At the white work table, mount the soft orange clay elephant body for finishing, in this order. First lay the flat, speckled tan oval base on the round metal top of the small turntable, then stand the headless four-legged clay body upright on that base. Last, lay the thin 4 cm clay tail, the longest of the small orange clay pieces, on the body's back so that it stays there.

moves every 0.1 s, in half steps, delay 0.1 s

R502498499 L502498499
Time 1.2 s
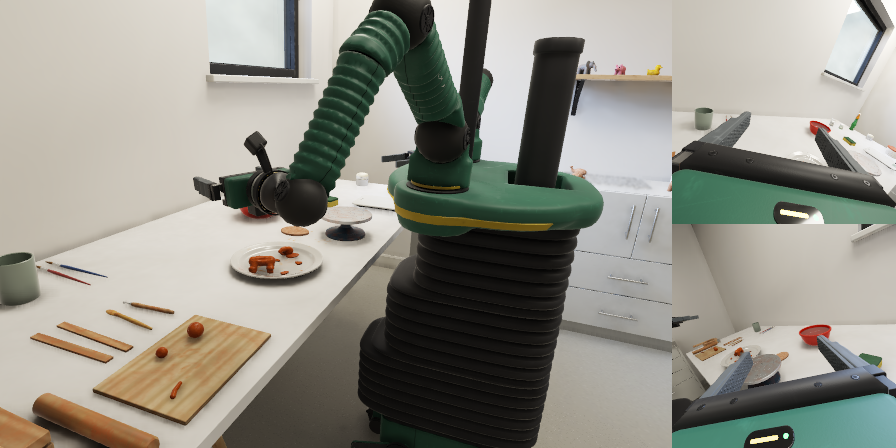C519 R551572645406507468468501595110e621499630 L449547446444507583582493556110e522480421

B499503503
B498511509
B496522518
B494532528
B492541536
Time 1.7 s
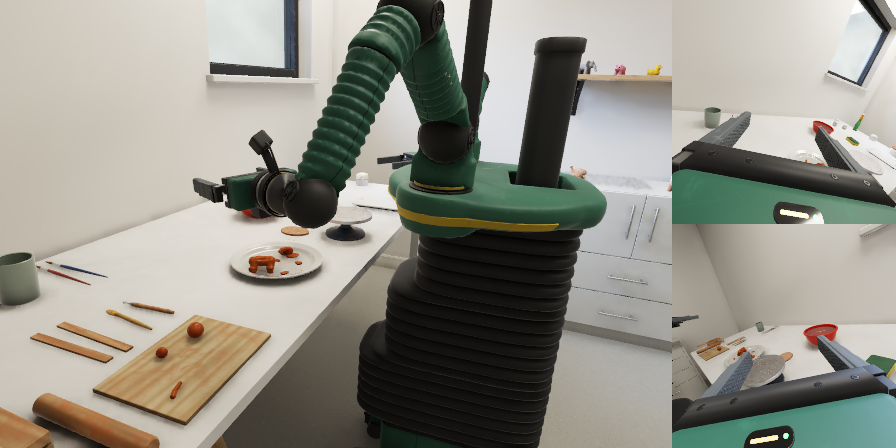C519 R545573639407507464464502593110e617499626 L451546436441508580580494560110e523480414

B490549543
B488556550
B487561554
B486564556
B486564558
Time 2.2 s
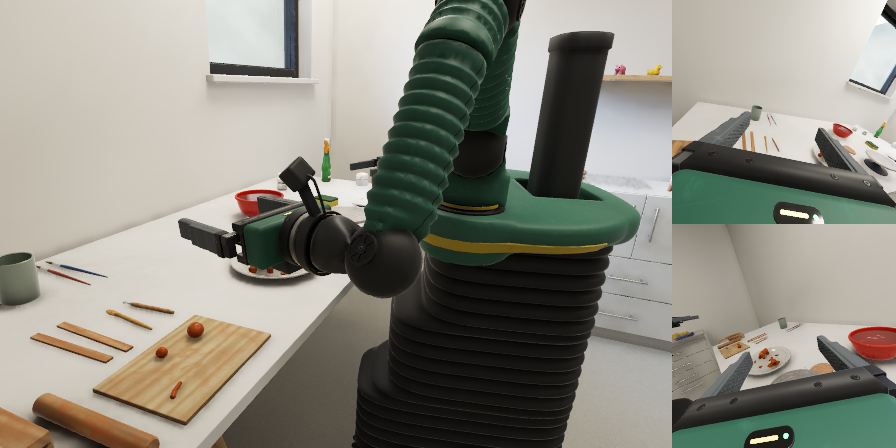C519 R519572598415507448448501585110e594498601 L463547381427507568568493573110e537481376

B486564558
B486562555
B487558551
B489552547
B491545540
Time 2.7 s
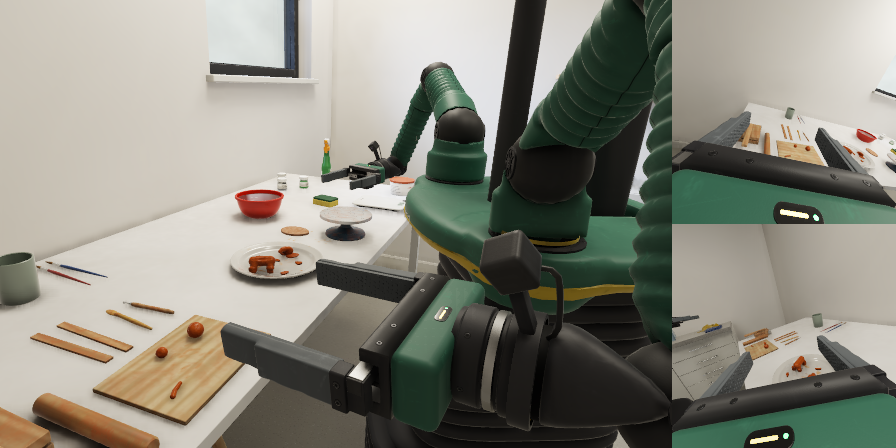C519 R499572547428507431431501573110e571499566 L489548323415507552552493585110e563480335

B493536532
B495526523
B497515514
hold
hold
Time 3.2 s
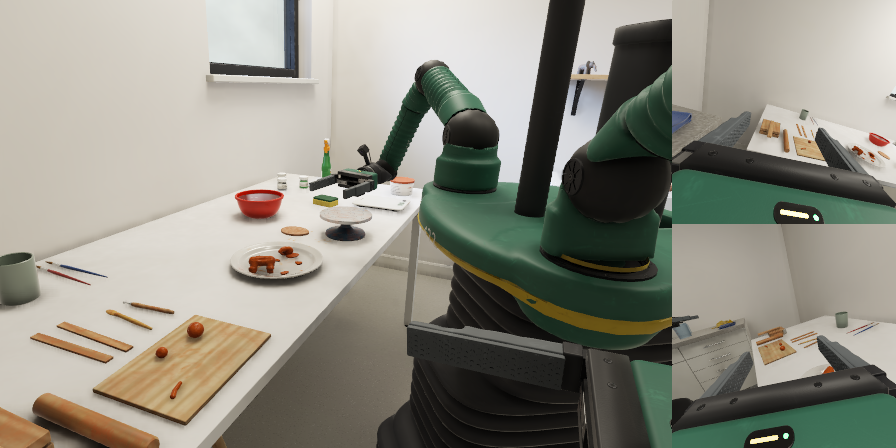C519 R494572523434507425425501566110e563500547 L505548300410507544543493590110e580479316

hold
hold
hold
R494488515 L503500494
R485484538502502499500
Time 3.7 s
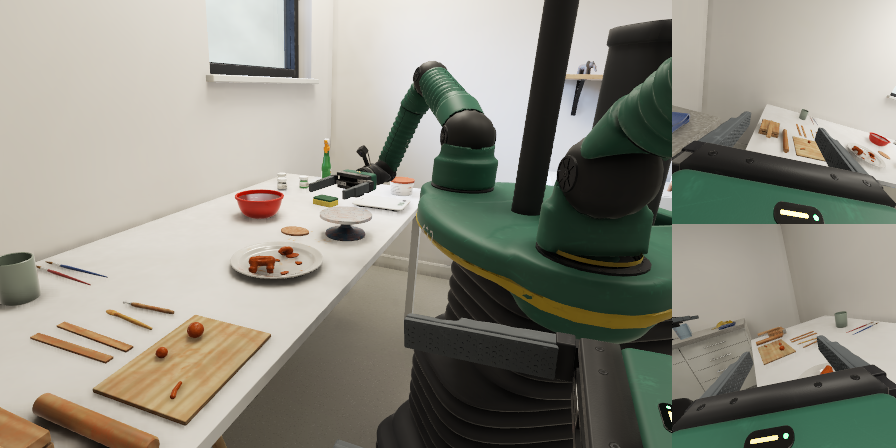C519 R493572526434507425425501566110e563499547 L505547301410507544543493590110e580480316

R479494553506508494500
R477510557510518490500
R478524551513526486500
R482530545516528484500
R484534541517530481500
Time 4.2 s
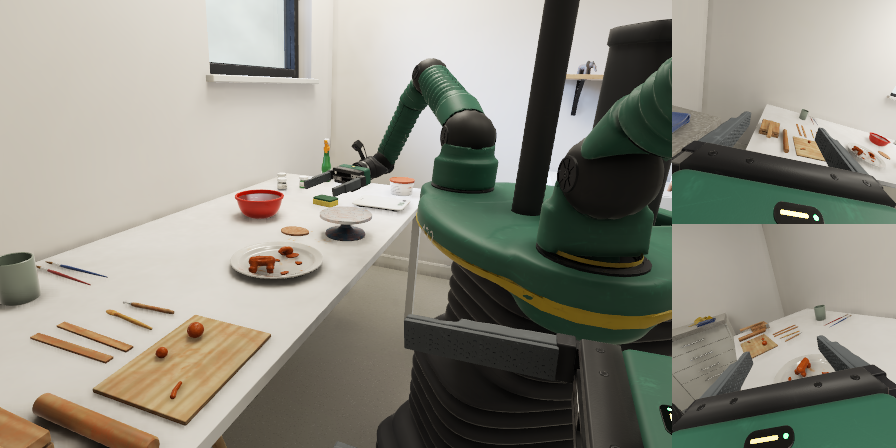C519 R487575539425520438436502577110e562496545 L505547301410507544543493590110e580480316

R484534541516530480500
R487534542513530479500
R487534542513530479500
R487534542512530477500
R487534542511528478500
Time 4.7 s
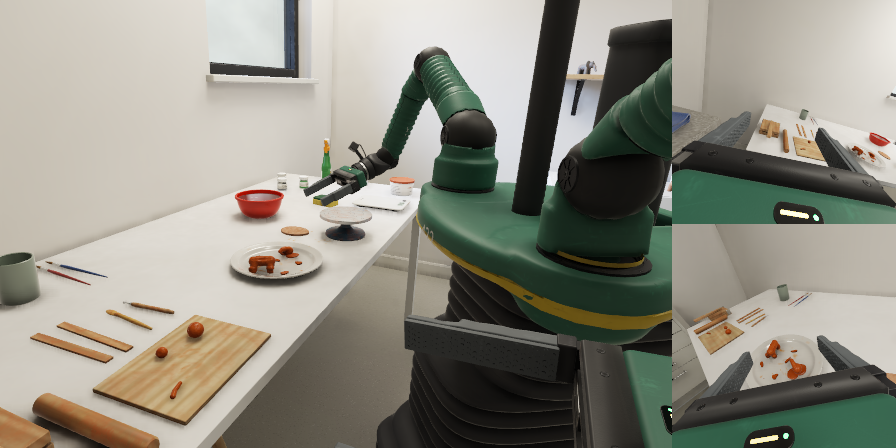C519 R483585550417542463460501592110e561490542 L505547301410507544543493590110e580480316

R488534544510528476500
R488534544509530475500
R490532543507530475500
R490534543507530475500
R490534543504528475500
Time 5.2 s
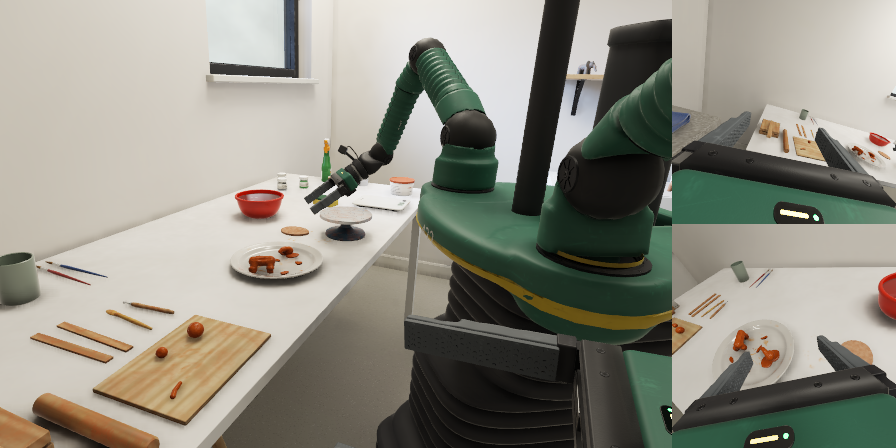C519 R480595562422561488485501599110e556486539 L505547301410507544543493590110e580480316

R490532543504528475500
R489532545502530476500
R492534546501530474500
R492534546500530475500
R490532547498528476500
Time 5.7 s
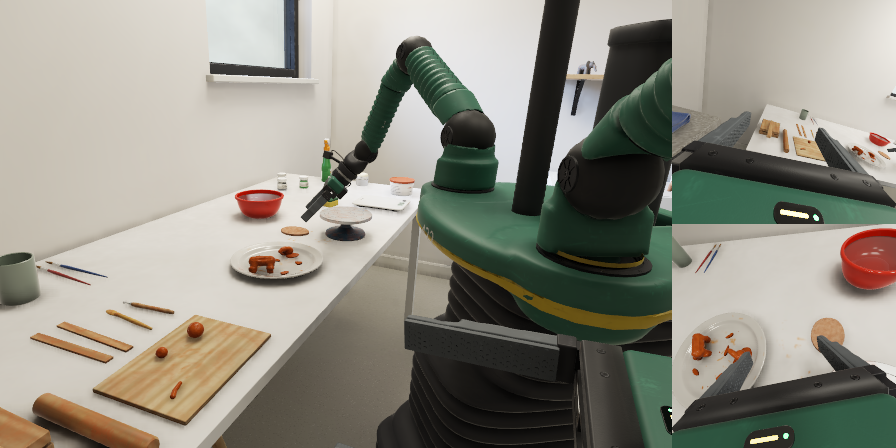C519 R477604572435576505509501600110e549486536 L505547301410507544543493590110e580480316

R488534548497528474500
R487534551495530475500
R485534554495530475500
R485534554493528476500
R484530553494526478500
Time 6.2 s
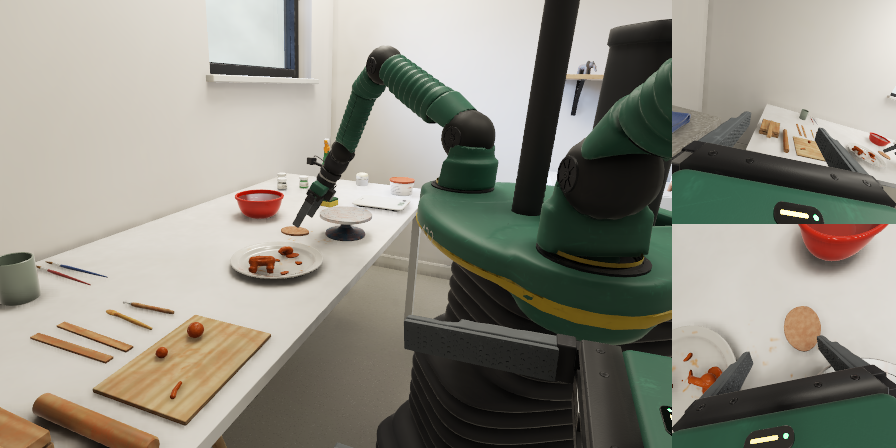C519 R474613586456589515534501594110e530492531 L504547301410507544543493590110e580480316

R486526549495522482500
R490518540497516486500
R495512528497510490500
R498506513500506496500
hold
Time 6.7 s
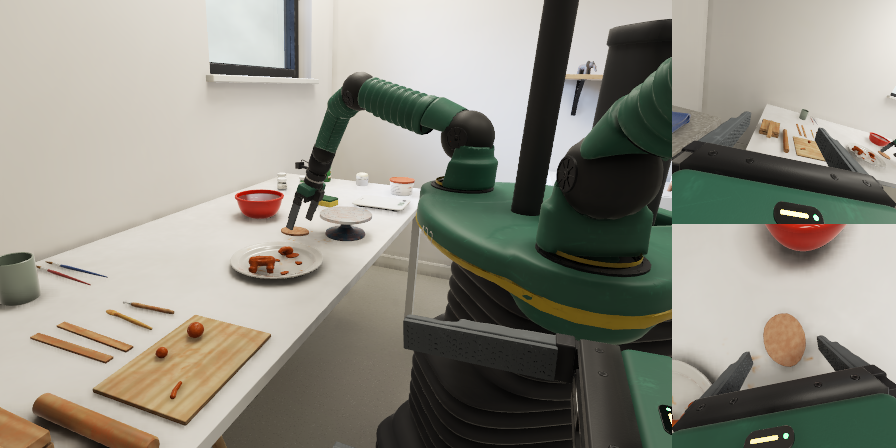C519 R470619596470594516548500588110e515508527 L504547301410507544543493590110e580480316

R502498499
hold
R500498500500500500495
R491504505
R481512511500498500493
R475520512
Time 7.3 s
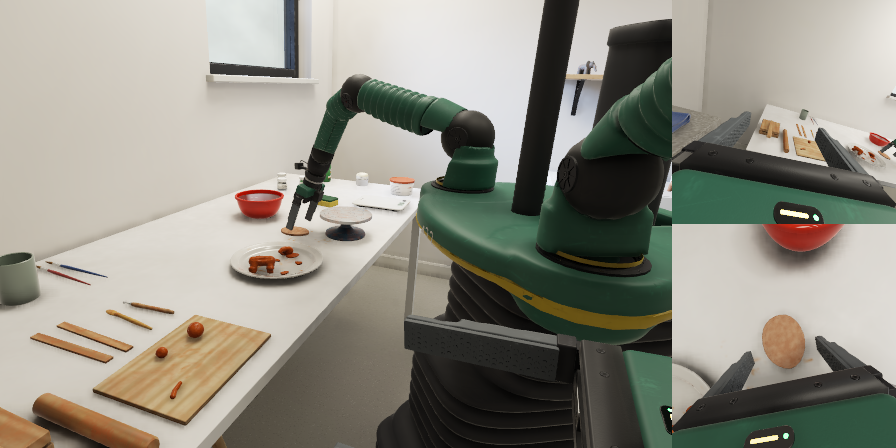C519 R469620596470594517549500587105e514510527 L505547301410507544543493590110e580480316

R477524513500498500500
R483520507
R491516505
hold
R501500502501500502500
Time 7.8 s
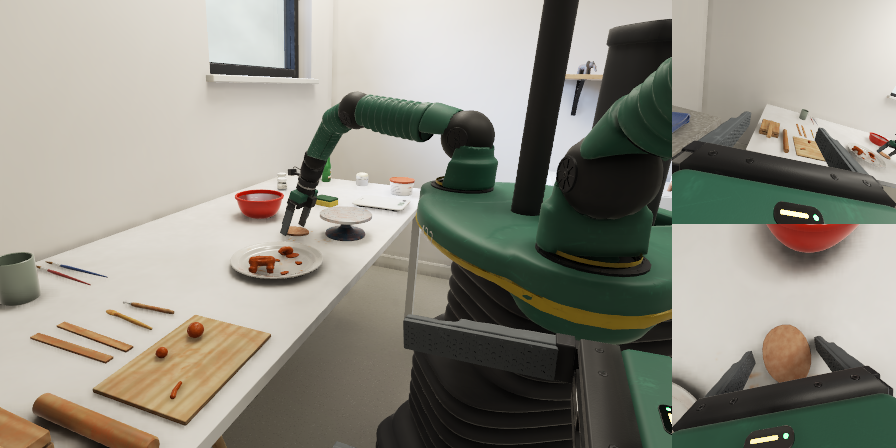C519 R464626599471594516547500588102e513520528 L504547301410507544544493590110e580480316

hold
hold
hold
hold
R502494499
hold
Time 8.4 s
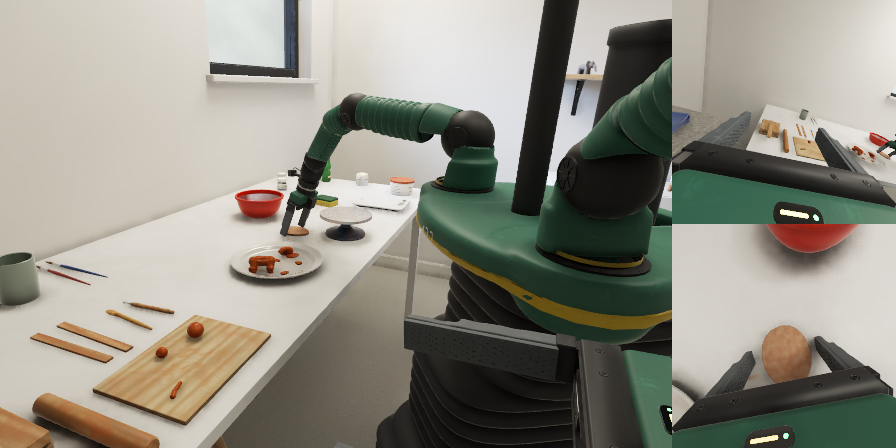C519 R464626599470594516548500588102e513520528 L504547301410507544543493590110e580480316

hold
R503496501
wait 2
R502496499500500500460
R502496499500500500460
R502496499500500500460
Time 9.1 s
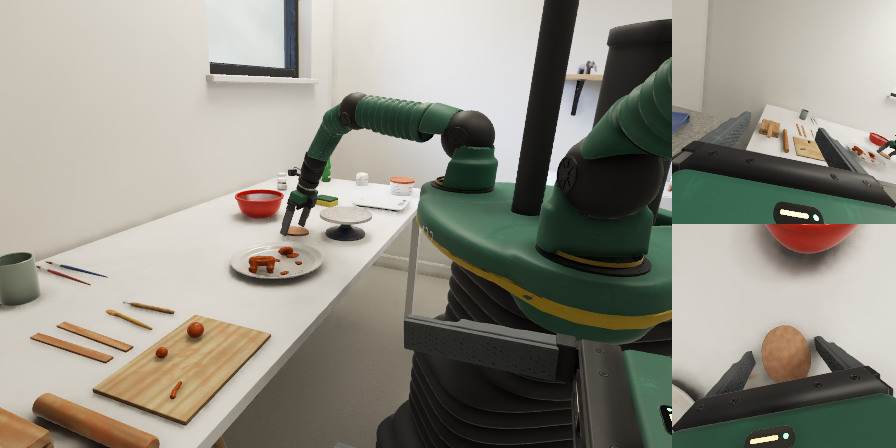C519 R464626599470594516547500588092e513520528 L504547301410507544543493590110e580480316

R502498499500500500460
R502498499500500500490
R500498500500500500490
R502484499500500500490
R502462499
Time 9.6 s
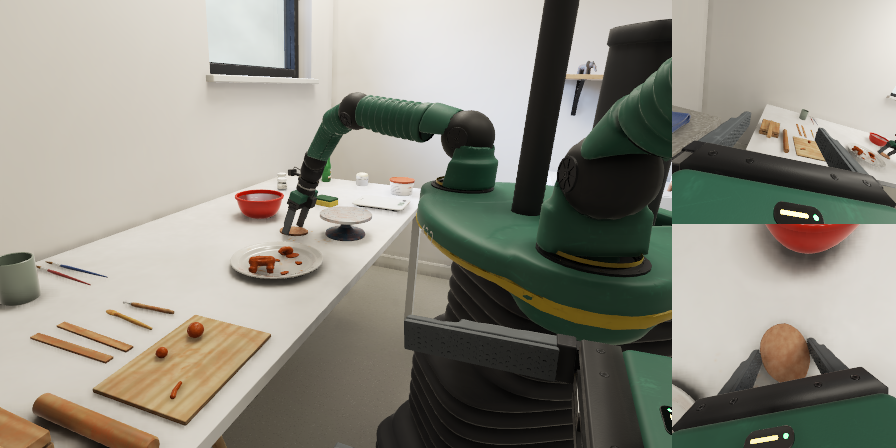C519 R464626599470594516548500588078e513520528 L504547301410507544543493590110e580480316

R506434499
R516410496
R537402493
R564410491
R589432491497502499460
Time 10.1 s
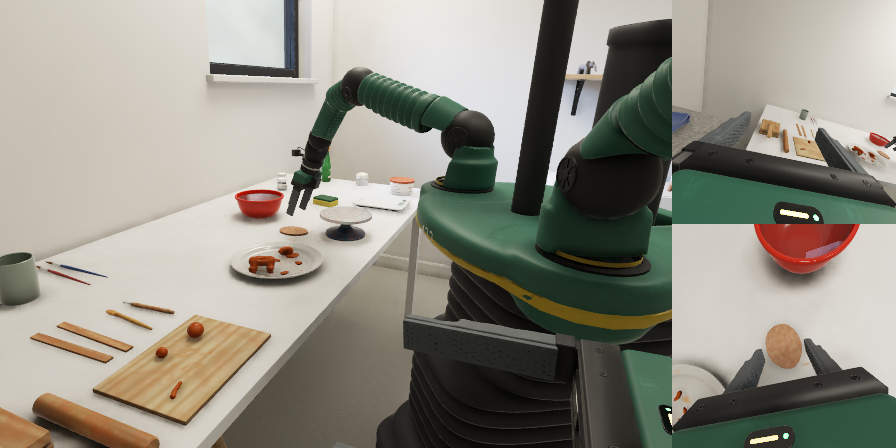C519 R469607598470594517547499588068e514505525 L504547301410507544543493590110e580480316

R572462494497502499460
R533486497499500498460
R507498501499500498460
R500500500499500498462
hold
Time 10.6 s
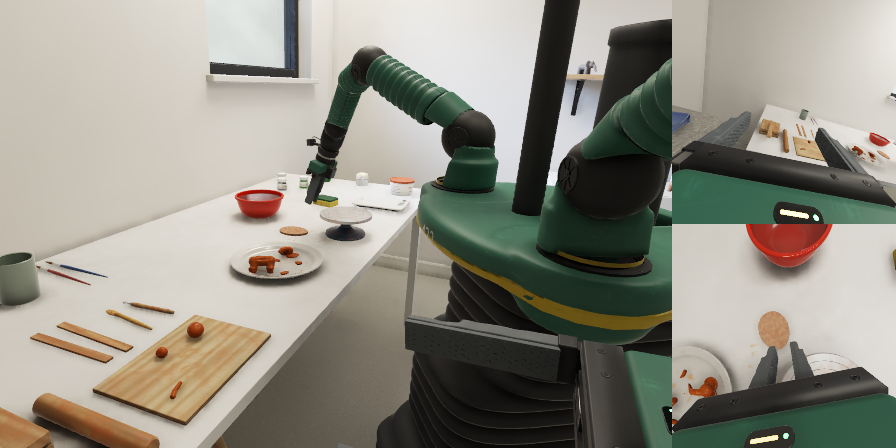C519 R480600597470594517548500588017e520493524 L504547301410507544543493590110e580480316

hold
R498504501500500500510
R493512499500498500528
R487522498500496500500
R486528499501496502536
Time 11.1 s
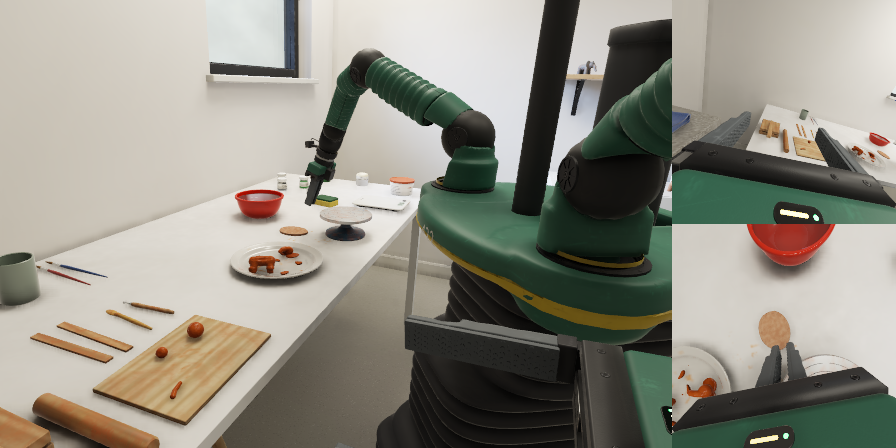C519 R478602597471594516547500588019e519494524 L505547301410507544543493590110e580480316

R482532501501496502500
R482534501500494500528
R481534499500494500500
R481534499501496502526
R481534499501496502500
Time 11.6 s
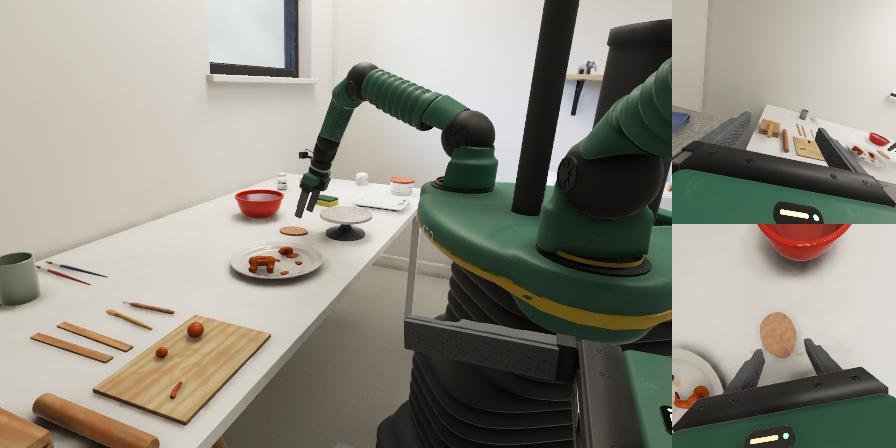C519 R473613597470594515543500590083e517504527 L504547301410507544544493590110e580480316

R482532501501496502519
R484526500500496500500
R488522500500496500506
R493516499
R496510500501498502500
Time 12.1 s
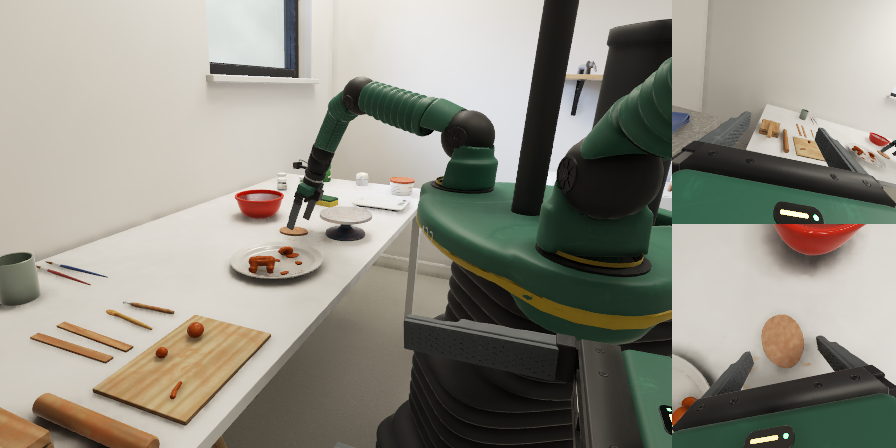C519 R469620597469594514540500592108e515511529 L504547301410507544543493590110e580480316

R497504499
hold
hold
hold
R486506508498500501495
R471518514498498501494
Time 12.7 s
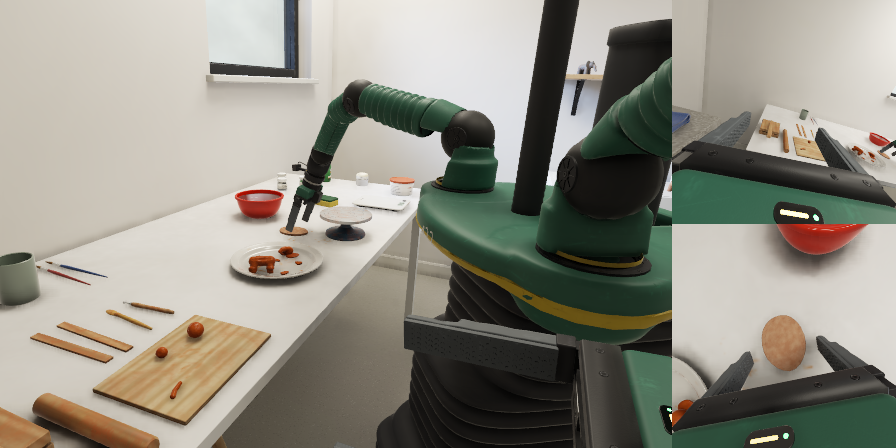C519 R468621597469594514539500592108e515512529 L504547301410507544543493590110e580480316

R473526513500498500500
R483524507
R493512504
hold
hold
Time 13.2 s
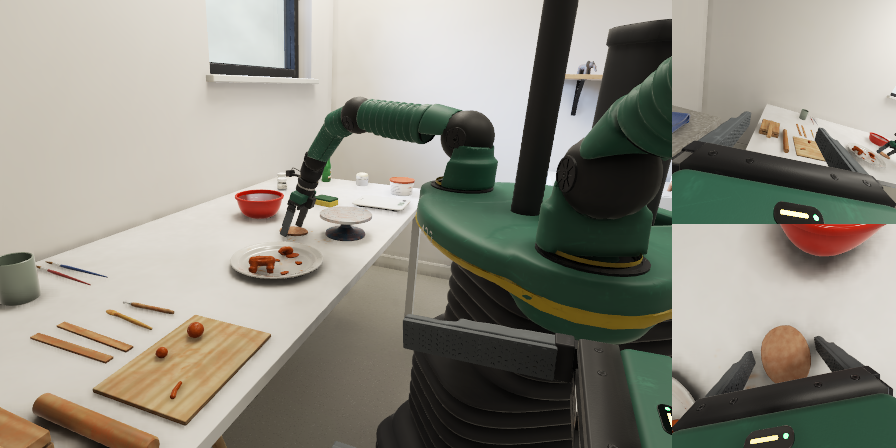C519 R463627599469594513539500592102e515523530 L504547301410507544544493590110e580480316

L502498499
hold
hold
hold
R502498499500500500460
R502498499500500500460
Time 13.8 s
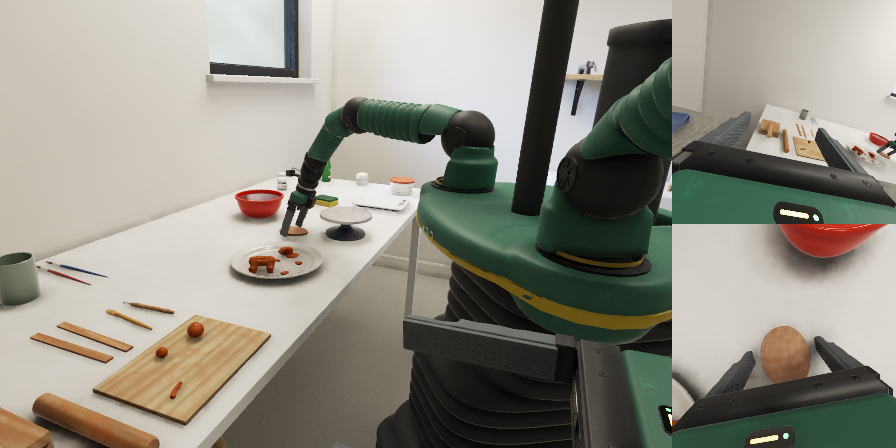C519 R463626600468594513539500592095e515523531 L504547301410507544543493590110e580480316

R502496499500500500460
R502496499500500500460
R500492500500500500490
R502472499500500500490
R504446500500500500490
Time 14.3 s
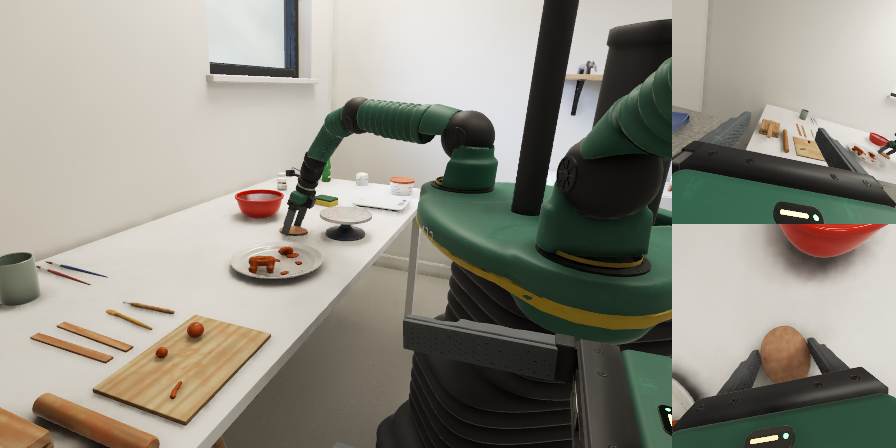C519 R463625599469594513539500592080e515521530 L504547301410507544543493590110e580480316

R512418500
R526402497500502500500
R553406493500504500500
R580420492500506500500
R601442491497508499500
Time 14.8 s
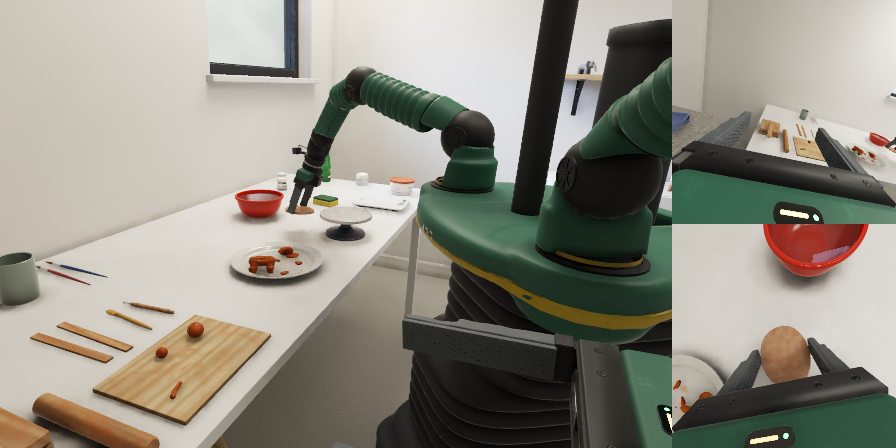C519 R470605599468594515541500591080e516504527 L504547301410507544543493590110e580480316

R610462491497510499500
R616480490499510498500
R615490488499508498500
R604500490497506499500
R592508492497504499500
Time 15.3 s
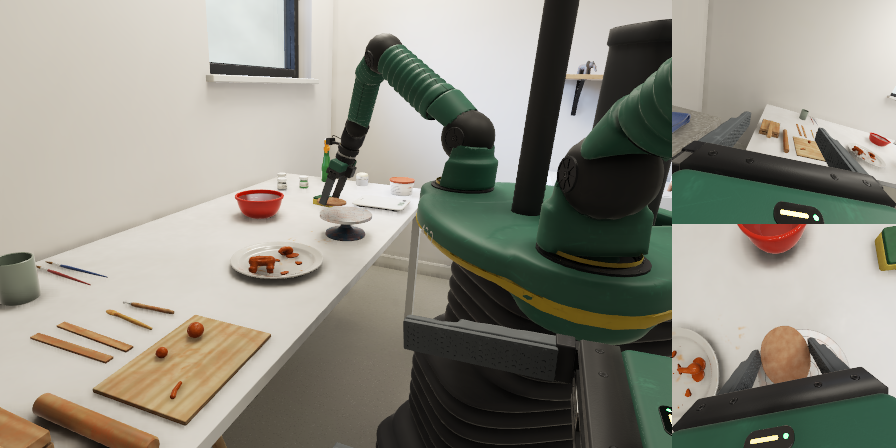C519 R498598597469594517548500588080e528486526 L504547301410507544543493590110e580480316

R568512494
R545510495499502498500
R524504498
hold
hold
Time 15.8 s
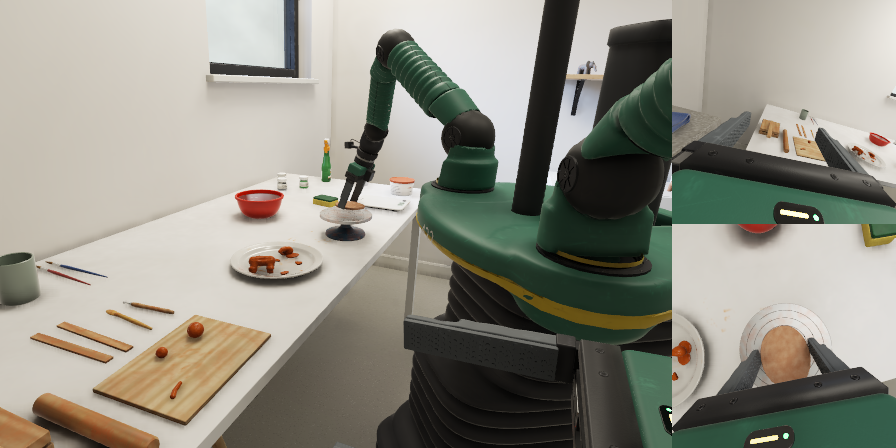C519 R511601596470594517549500587080e535483528 L504547301410507544543493590110e580480316

hold
R493512504
R486524508
R488528507501500502500
R495522503
R500512500
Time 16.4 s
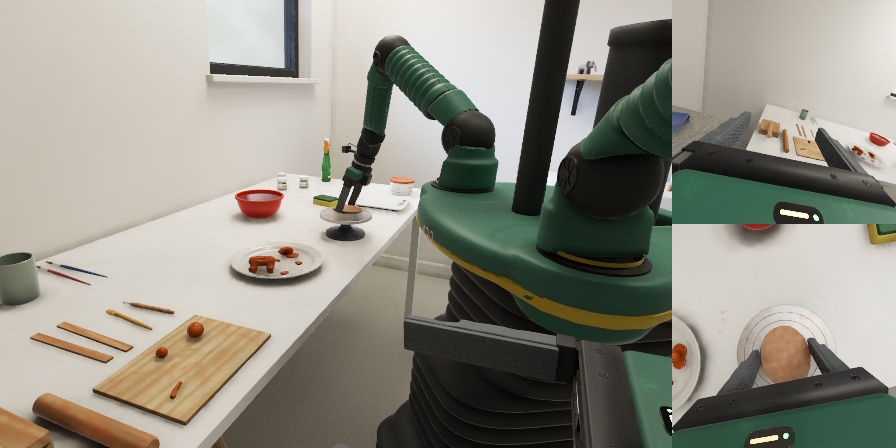C519 R509605597470594517549500587080e534486530 L504547301410507544544493590110e580480316

R503502501500500500522
hold
hold
hold
hold
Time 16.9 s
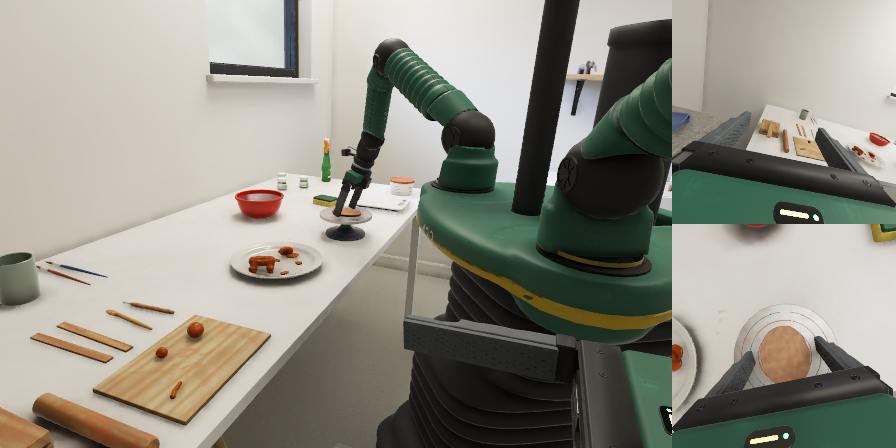C519 R509607597470594517549500587102e534488531 L504547301410507544543493590110e580480316

hold
R507476496
R510456490
R496448468502496503500
R478452444503490505500
R458468425504486507500
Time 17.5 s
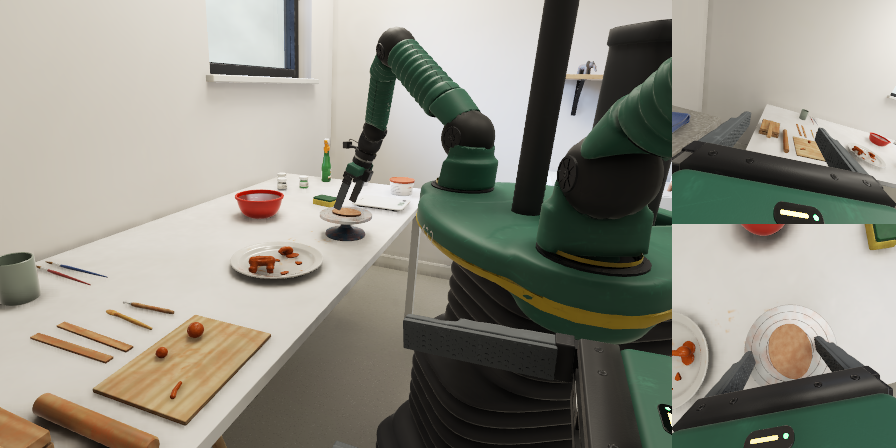C519 R508600592468593517548500588102e535482527 L504547301410507544543493590110e580480316

R446484416503484510500
R441494412503482510500
R439498413503482510493
R438502411502480512500
R438504411502478512484e510492497
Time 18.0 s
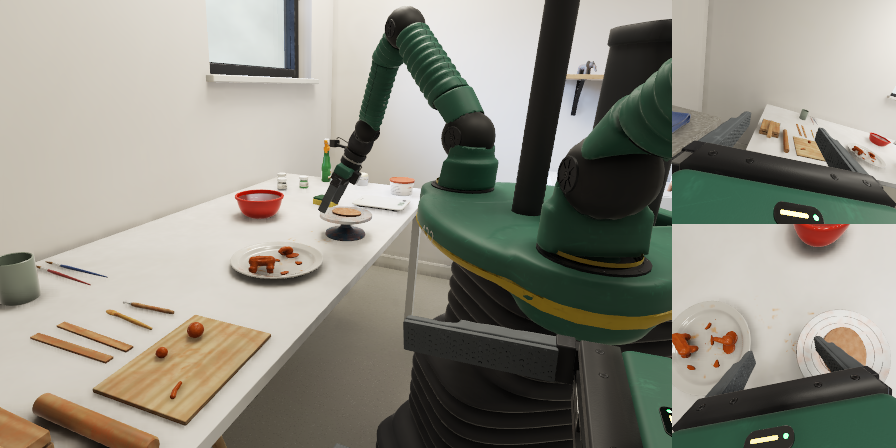C519 R493597570458590515534499594095e539472519 L504547301410507544543493590110e580480316

R439508413503476514500e503500501
R438512411503474517490e490508503
R439516413501472518500
R439518413501472518492
R442520413502474515500
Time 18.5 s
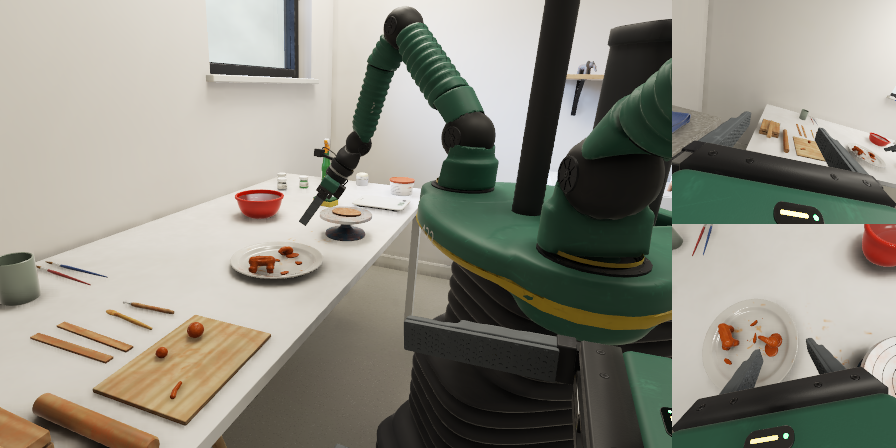C519 R477600547444583506512500599068e538472519 L504547301410507544543493590110e580480316

R442522413502476515495
R443522415499478514500
R446526416498482513500
R452524426500486512500
R461522439500490509500
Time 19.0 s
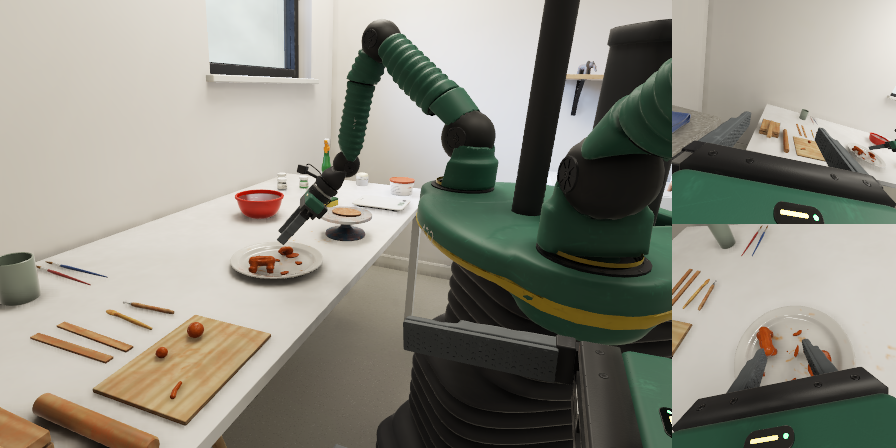C519 R460608522434575494491500600062e522481516 L504547301410507544543493590110e580480316

R473516456500492504500
R482512471499494503500
R490504487
R498500497
hold
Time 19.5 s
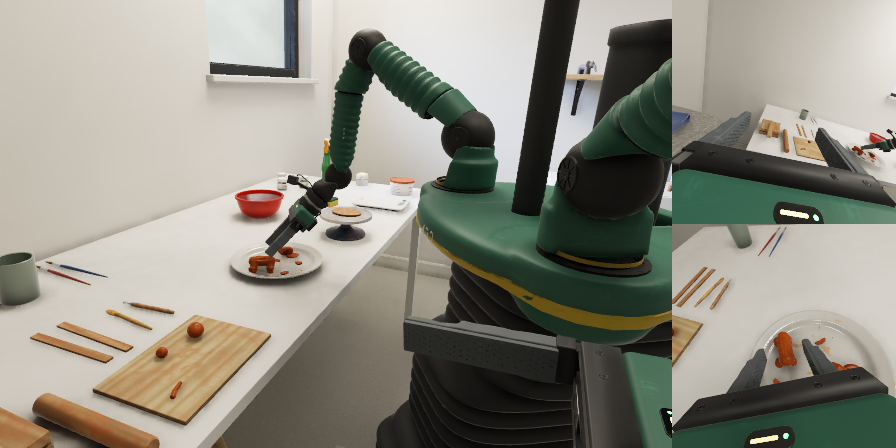C519 R455611515433573491487500599062e518485514 L504547301410507544543493590110e580480316

hold
hold
hold
R504498503
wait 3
R490506499500502500489
R480516497500504500481
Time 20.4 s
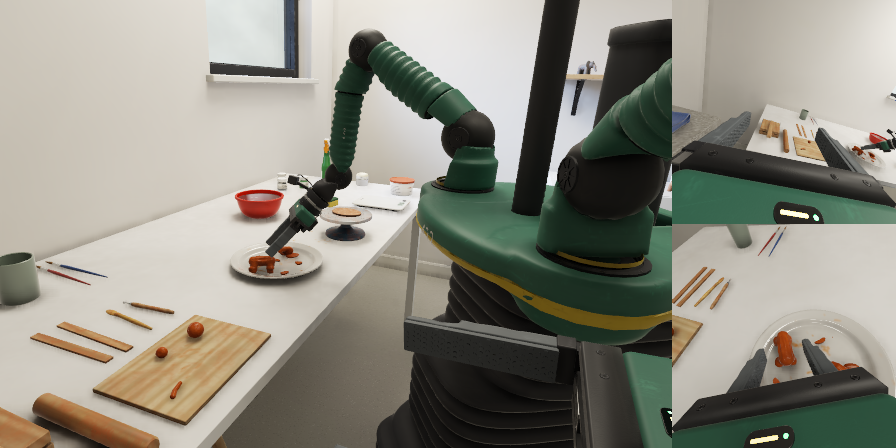C519 R456611515433573491487500599062e518485514 L504547301410507544543493590110e580480316

R476528498
R478536498500502500496
R487536501
R494528501
R498514501
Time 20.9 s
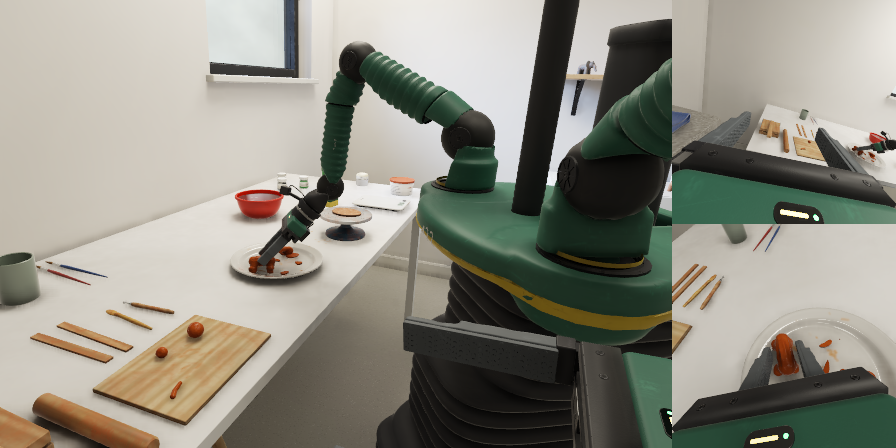C519 R450619514433574493489500599041e512492514 L504547301410507544543493590110e580480316

hold
R500498500
hold
R501498502498500501497
R501496502498500501496
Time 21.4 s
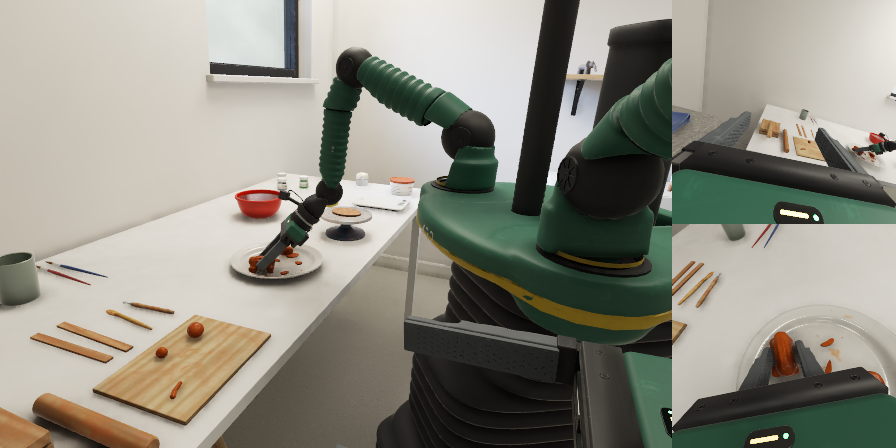C519 R450621514433573493489500599041e510495514 L504547301410507544543493590110e580480316

hold
R503498501500500500497
R503498501
R503498501500500500497
hold
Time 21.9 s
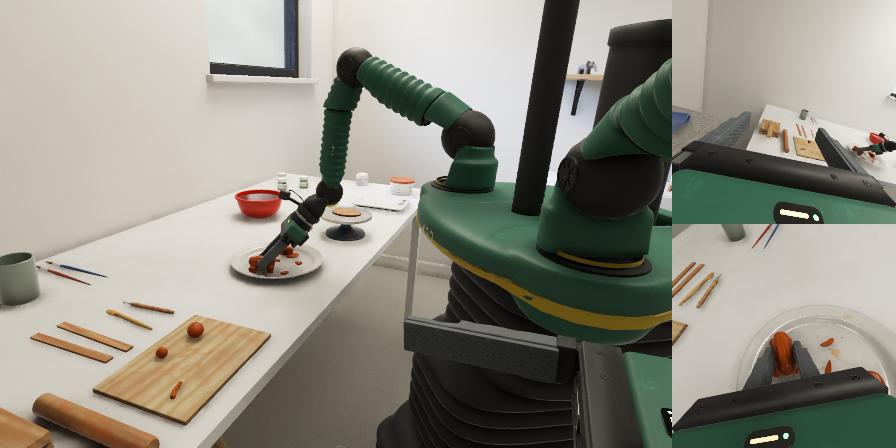C519 R450621514432573492489500599034e511495514 L504547301410507544543493590110e580480316

R501498502500500500497
hold
R500496500501500502497
R500494500
R503474501500500500500
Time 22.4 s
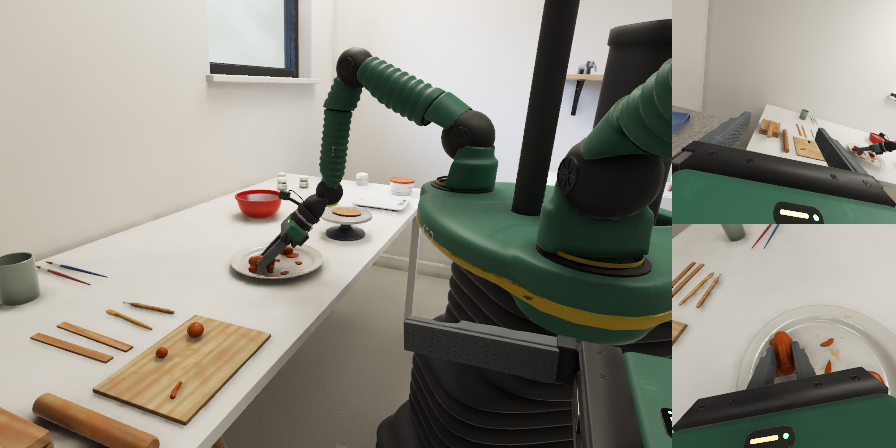C519 R450621514432573493489500599027e511495514 L504547301410507544543493590110e580480316

R505450504
R515428519500504500500
R530418536500508500500e557432503
R548432560500514500500e562442513
R560454579500518500500
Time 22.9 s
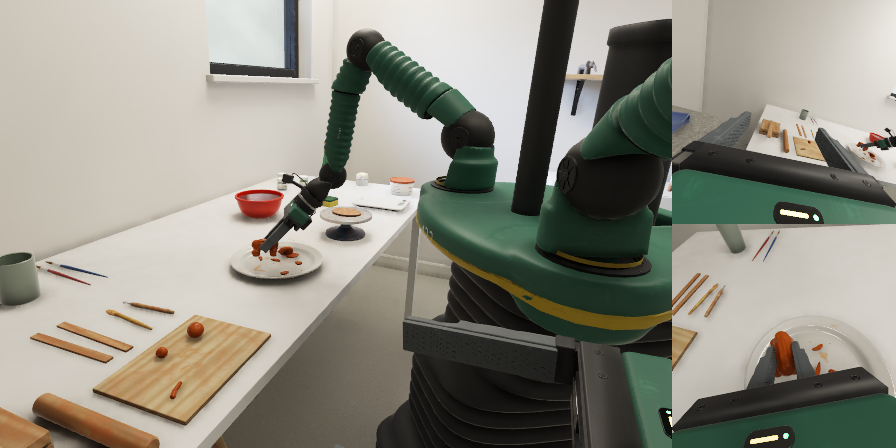C519 R453608518432573495492500600027e518483513 L504547301410507544543493590110e580480316

R568468588498522501500
R570472592498522501500
R570474592500522500500
R570474592500522500500
R570474592500522500500
